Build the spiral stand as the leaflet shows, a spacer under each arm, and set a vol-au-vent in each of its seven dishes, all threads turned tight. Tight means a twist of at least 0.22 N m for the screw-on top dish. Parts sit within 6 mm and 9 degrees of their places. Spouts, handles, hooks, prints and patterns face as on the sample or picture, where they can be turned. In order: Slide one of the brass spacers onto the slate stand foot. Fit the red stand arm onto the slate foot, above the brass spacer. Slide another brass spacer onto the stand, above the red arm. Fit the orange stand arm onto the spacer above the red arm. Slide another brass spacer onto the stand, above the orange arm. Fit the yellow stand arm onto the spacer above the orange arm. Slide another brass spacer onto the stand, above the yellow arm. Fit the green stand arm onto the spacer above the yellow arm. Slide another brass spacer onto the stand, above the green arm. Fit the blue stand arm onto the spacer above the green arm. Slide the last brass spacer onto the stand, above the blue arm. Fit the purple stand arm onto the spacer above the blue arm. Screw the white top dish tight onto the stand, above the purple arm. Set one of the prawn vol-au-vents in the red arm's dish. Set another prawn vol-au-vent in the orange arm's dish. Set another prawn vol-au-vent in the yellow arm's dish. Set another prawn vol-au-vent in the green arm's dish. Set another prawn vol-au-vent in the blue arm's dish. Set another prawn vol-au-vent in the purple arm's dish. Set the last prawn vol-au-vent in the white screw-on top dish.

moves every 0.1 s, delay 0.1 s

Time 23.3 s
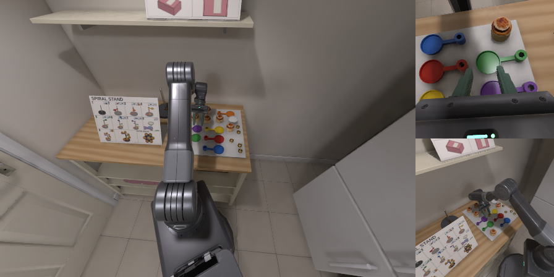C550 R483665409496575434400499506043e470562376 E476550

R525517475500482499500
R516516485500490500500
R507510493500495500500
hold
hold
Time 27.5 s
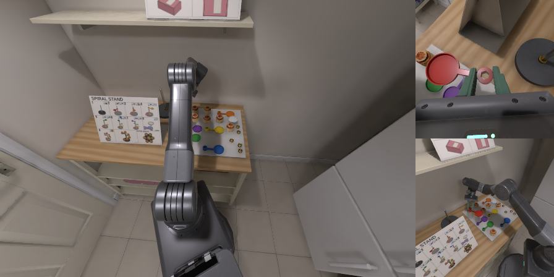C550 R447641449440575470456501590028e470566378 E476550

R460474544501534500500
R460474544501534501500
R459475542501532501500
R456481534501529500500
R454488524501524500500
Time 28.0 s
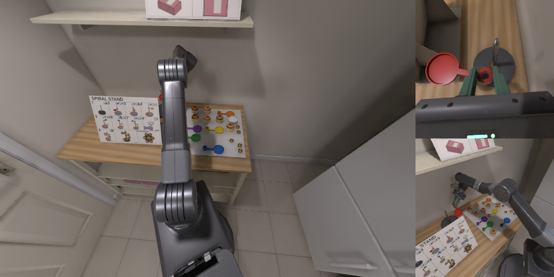C550 R425628473434574510515501599028e460561375 E476550

R462495512501516500500
R473500503500509500500
R486501500500504500500
hold
hold
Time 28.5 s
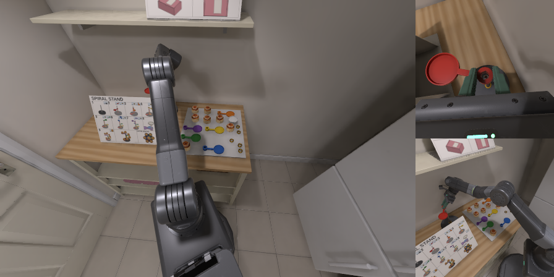C550 R410626478438574524536500593028e453560373 E476550

hold
R500507498
R500514498500501500500
R500515498
R500511499
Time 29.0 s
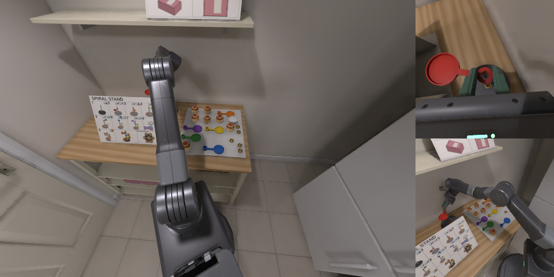C550 R410630478438574524536500593028e453561373 E476550

R500509499
R500508498
R500505498
hold
hold
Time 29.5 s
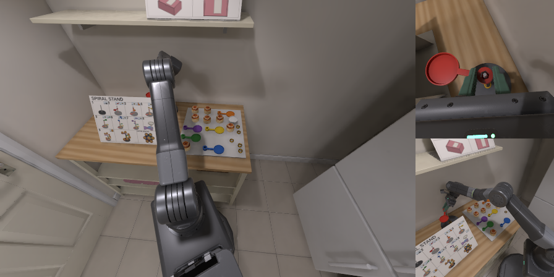C550 R410635478438574524537500593028e453562374 E476550

hold
R501511498
R501524498
R501534498
R501536498
R501538498
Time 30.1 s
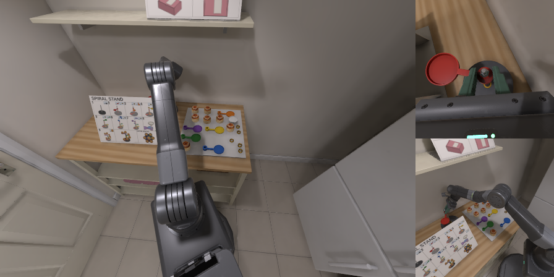C550 R410646478438574524537500593028e452567377 E476550

R501538498
R501538498
R501537498
R501532498
R501526498
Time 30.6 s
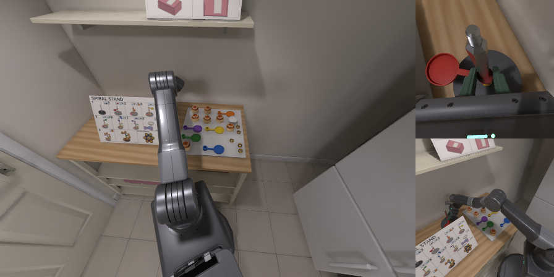C550 R410669478438574524537500593028e452578382 E476550

R501517498
R501509498500500500515
R501503498
hold
hold
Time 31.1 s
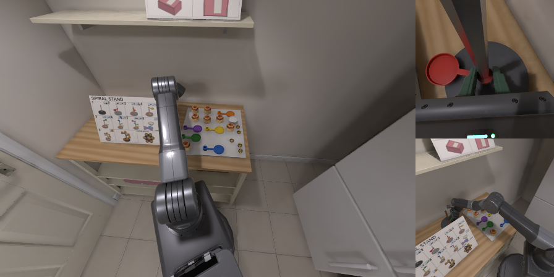C550 R410674478437574525537500593028e451581383 E476550

hold
hold
hold
R499499499
hold
hold
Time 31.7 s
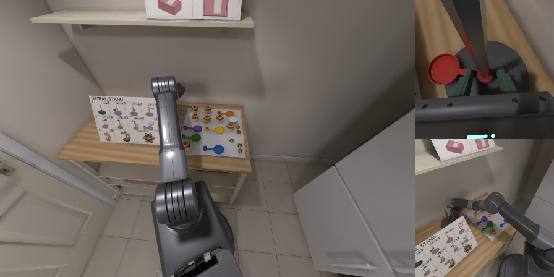C550 R410674478438574524537500593043e451581383 E476550

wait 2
R510494495
R523488490
R538482484500502500500
R548482479500503500500
R553485476500504500500
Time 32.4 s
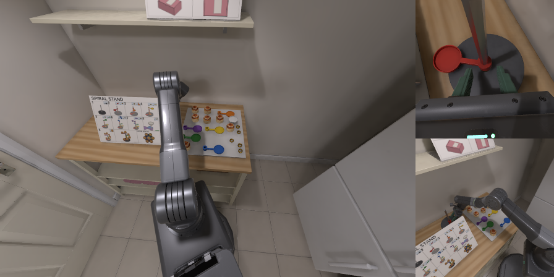C550 R423669473438574526539500592043e460569379 E476550

R555489475500505499500
R556491475500506499500
R556492474500506500500
R556493474500506500500
R556493474499507500500
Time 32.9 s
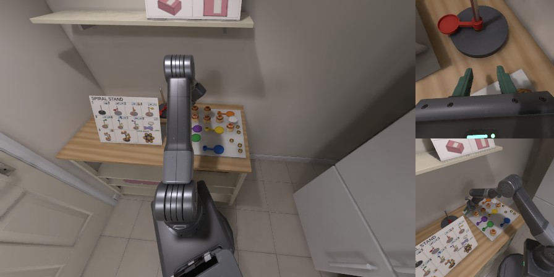C550 R453664460441574533548500588043e477555371 E476550

R556494474499507500500
R556495474500506500500
R556496474500506499500
R556496473500506499500
R556495473500506500500
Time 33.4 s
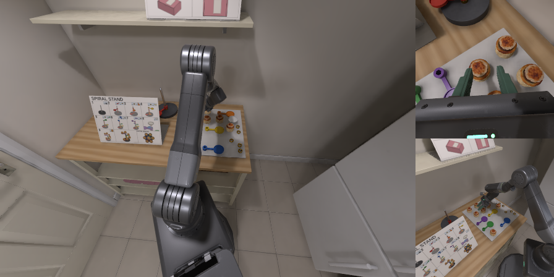C550 R485661446446574540559500581043e493547363 E476550

R556495474500506500500
R556495474500507500500
R556495474499507500500
R556496473499506500500
R556497474500506499500
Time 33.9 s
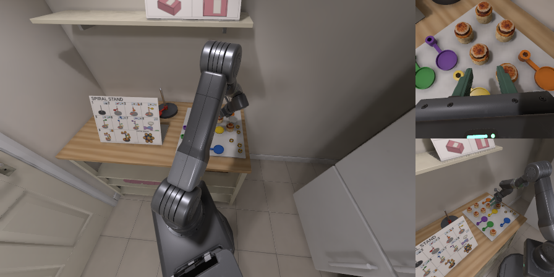C550 R516659432451574546569500573043e510544354 E476550

R556501474500506499500
R554507475500506500500
R545522479500506500500
R534534484500505500500
R520533490
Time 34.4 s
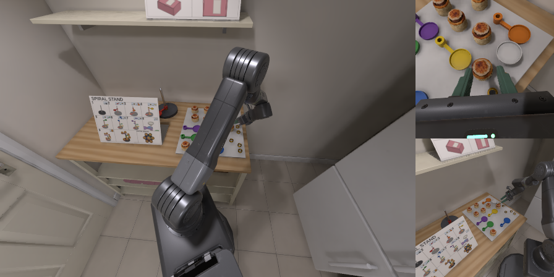C550 R544665419457574551576500564043e526551349 E476550

R509525495500501499500
R503512498
R500503499
hold
hold
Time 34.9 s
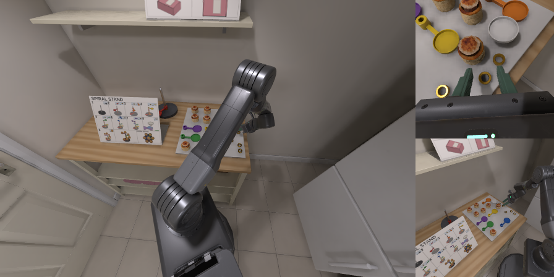C550 R549675417458574552577500563043e529555351 E476550

hold
hold
hold
R499498500
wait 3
R499508499
R498517498
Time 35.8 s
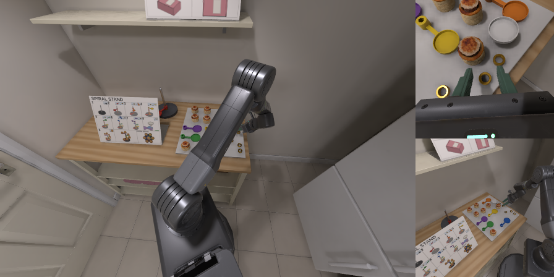C550 R549675417458574552577500563043e529556351 E476550

R499517498
R499512499
R499507499
R499504499
hold
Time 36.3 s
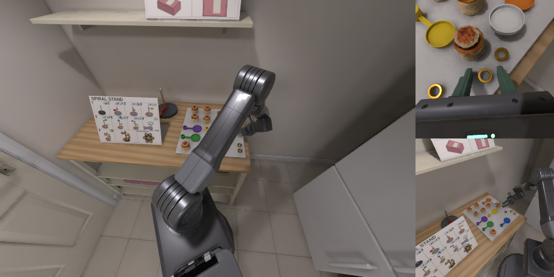C550 R548682417458574552577500563043e531560353 E476550

hold
R500499499500500500460
R500499499500500500460
R499499499500500500460
R499499500500500500467
hold
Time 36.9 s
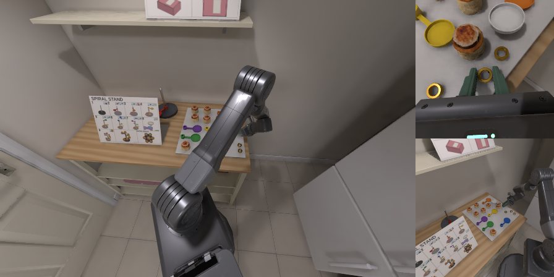C550 R548682417458574552578500563027e531560353 E476550

hold
hold
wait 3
R499486499
R497471500
R488460503500498500500
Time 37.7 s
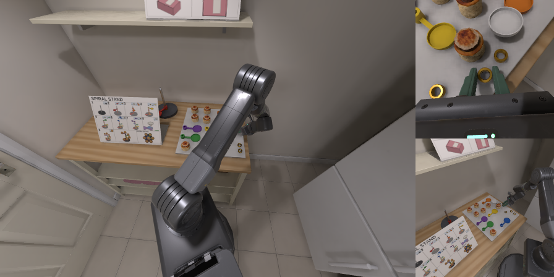C550 R548676417458574552578500563027e529556351 E476550

R478456508500497500500
R467463514500496500500
R458473518500494500500
R453480520500494500500
R451482520500494500500
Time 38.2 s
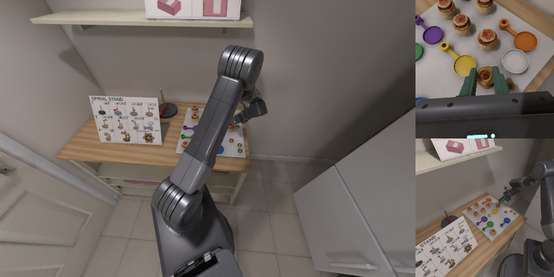C550 R529659425454575548572500570027e514544351 E476550

R451483520501494500500
R452483521501494501500
R452483520500495501500
R452483520500495500500
R451483520500494500500
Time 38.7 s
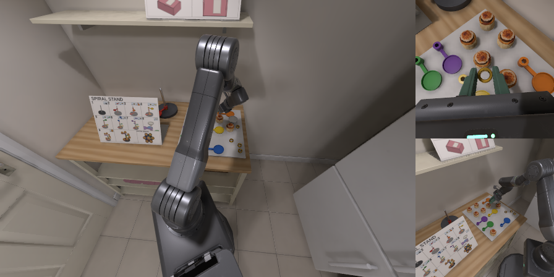C550 R503650437449575543564500577027e499540354 E476550

R451484520500494500500
R452483520501494500500
R452483519501494500500
R452483520501494500500
R452483520500495500500
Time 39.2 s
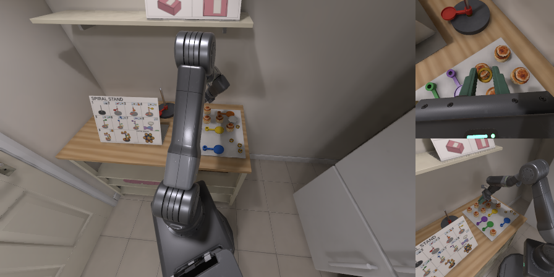C550 R476641449444575537555500584027e485539357 E476550

R452483519500495501500
R452484519500494501500
R452484520500494500500
R451483520501494500500
R451483520501495500500
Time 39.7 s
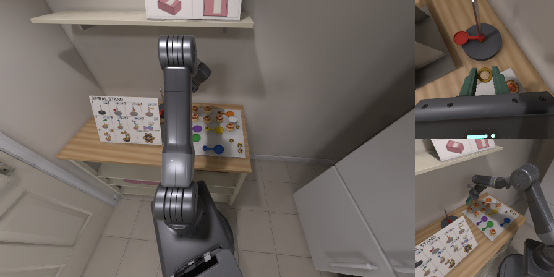C550 R449633461441575530545500589027e472543362 E476550

R452486519500495500500
R451489520500495501500
R451492521501496501500
R451495521501497500500
R452498519501498500500
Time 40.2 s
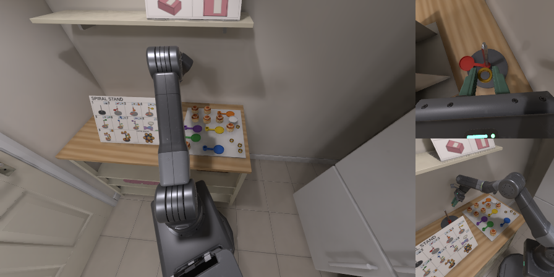C550 R422628473438575525537500593027e459553369 E476550

R461501515
R473501510501499501500
R487499505
R496499501500500500500
hold
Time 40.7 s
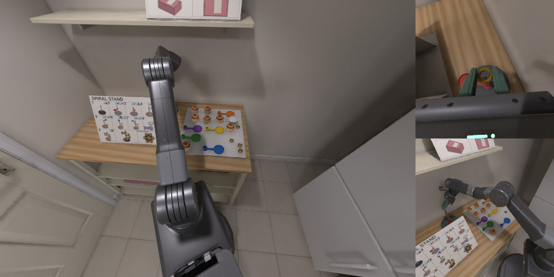C550 R410628478438574524536500593027e453560373 E476550

hold
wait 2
R501499498
R502499498
R501499498
hold
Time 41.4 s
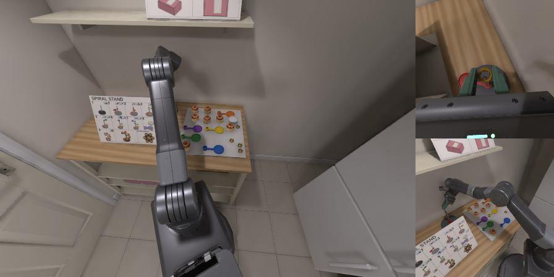C550 R410629478438574524536500593027e453560373 E476550

hold
hold
R501507499
R501514499
R501515499
R500512499
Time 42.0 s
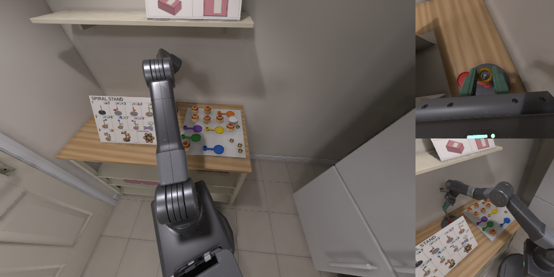C550 R410633478438574524536500593027e453562374 E476550

R500511498
R500512498
R500521499
R500530499
R500537499
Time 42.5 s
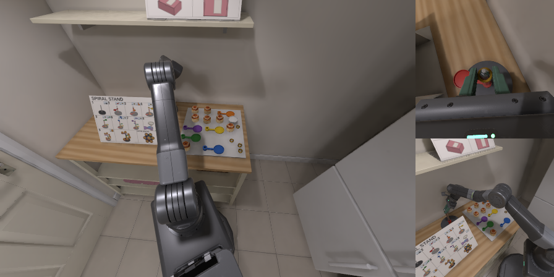C550 R410645478438574524536500593027e452566377 E476550

R500540499
R500542498
R500541498
R500533499
R500524499
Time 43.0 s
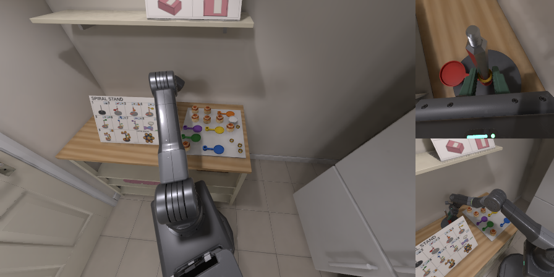C550 R410667478438574524536500593027e452577381 E476550

R501514498
R500508499500500500516
R500503499
hold
R500499498
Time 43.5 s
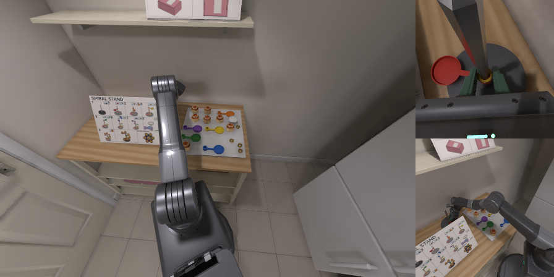C550 R410671478438574524536500593027e452580383 E476550

hold
R500499499
hold
hold
R511493495
R525487490
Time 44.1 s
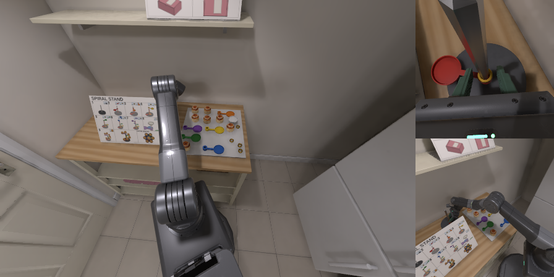C550 R412671477438575524536500593043e453579382 E476550

R541484488500500499500
R553486487499500498500
R561491490499500497500
R564497493499500496500
R564500494498500496500
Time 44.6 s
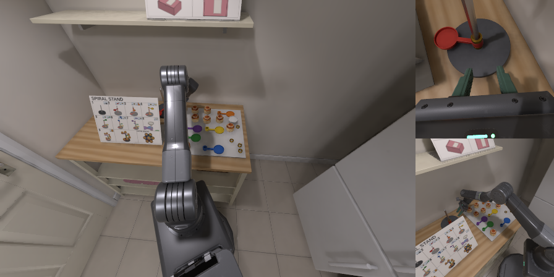C550 R441665472441577523536500593043e467569380 E476550

R564499495498500496500
R564499495498500496500
R564500494498500496500
R564500494499500496500
R564499494499500496500
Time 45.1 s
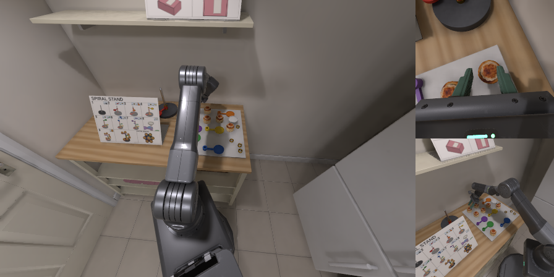C550 R477666470446582521536500593043e485570379 E476550

R564500494498500495500
R563501495498500495500
R560508495499500496500
R554516494499500497500
R538519495
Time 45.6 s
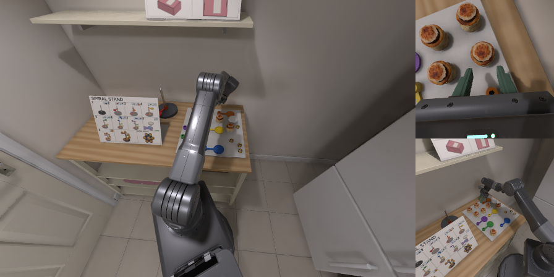C550 R511670467453586518536500593043e501579380 E476550

R522517497
R509510498
hold
hold
hold
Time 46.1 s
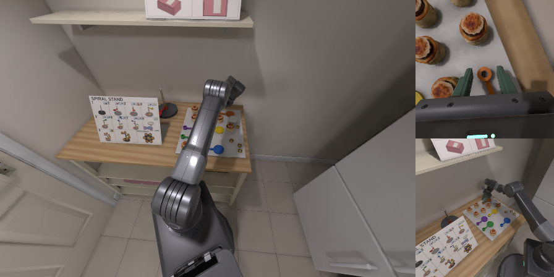C550 R517675467453586518536500593043e505584381 E476550

hold
hold
R499498499
hold
R499498499
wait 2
R499508498
R500516497500499499500
R500517497
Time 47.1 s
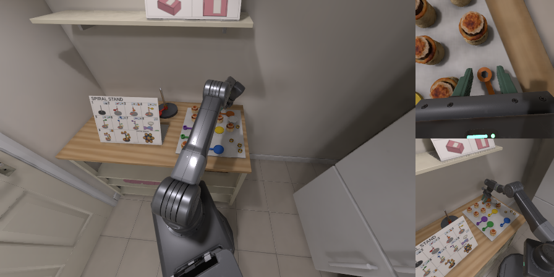C550 R517678466453587517536500593043e504586381 E476550

R499512498
R499507498
R500503499
hold
hold
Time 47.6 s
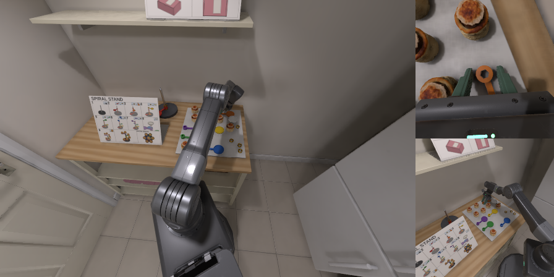C550 R517682466454587517535500594043e505589382 E476550

R499499499500500500460
R499499499500500500460
R499499498500500500460
R500499498501500500461
hold
R500499499500500500500
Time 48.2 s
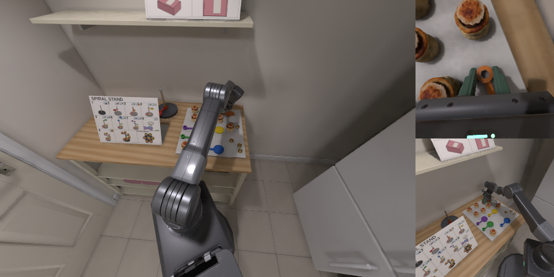C550 R517682466453587518535500594028e505588382 E476550

hold
hold
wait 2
R499486498
R499472497500501500500
R498460489500504500500
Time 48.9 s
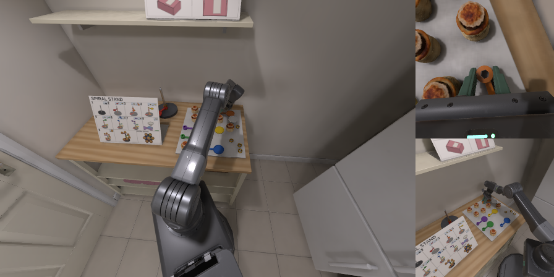C550 R517677466453587518536500593028e504584381 E476550

R496456480500506500500
R496453474500508500500
R495455471500509500500
R495457470500509500500
R495457469499509500500
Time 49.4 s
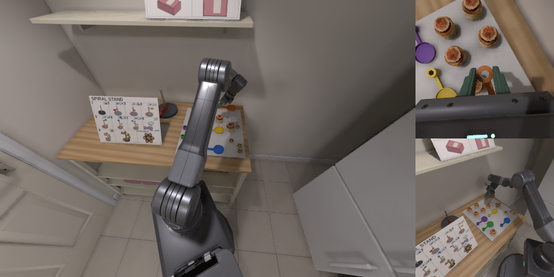C550 R515651451457586526552500586028e501555367 E476550

R495457469499509500500
R494456469500509500500
R494456469500509500500
R495457469500509500500
R495457470500509500500
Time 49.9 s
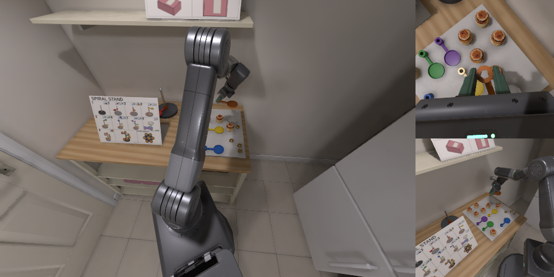C550 R512629436462586533565500576028e494532346 E476550

R495457470499509500500
R495457470499509500500
R495459471500508500500
R496467476500507500500
R497477483500505500500
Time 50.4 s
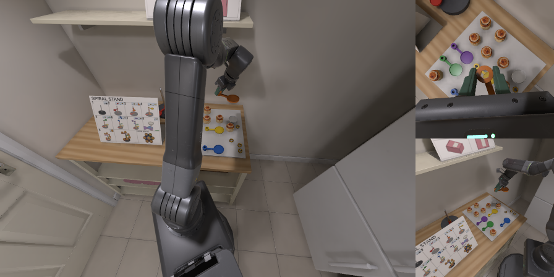C550 R510607422468586538576500564028e487518325 E476550

R498488492
hold
R499500499
hold
hold
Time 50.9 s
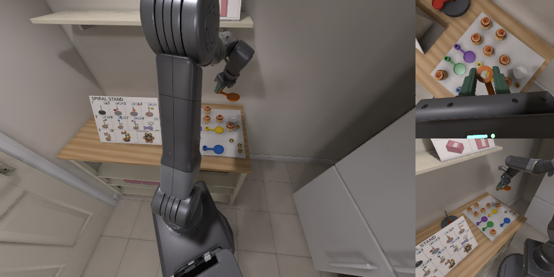C550 R510605419468587539578500563028e485517322 E476550

B502504500
B506511500
B511520500
B515528500
B519534500
